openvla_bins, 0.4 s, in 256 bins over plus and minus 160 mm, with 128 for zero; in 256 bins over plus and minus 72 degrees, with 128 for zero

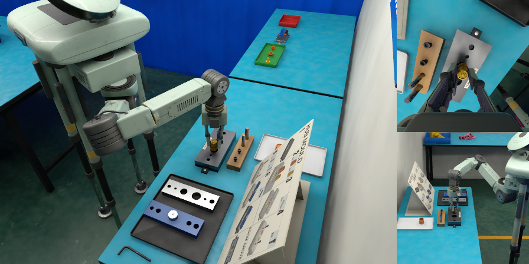R 56 33 1100, 2 76 65, -100 1 2, 23. Base. Camera 1620, -4 -76 -65

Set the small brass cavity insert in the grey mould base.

129 131 131 128 127 130 0 128 128 128
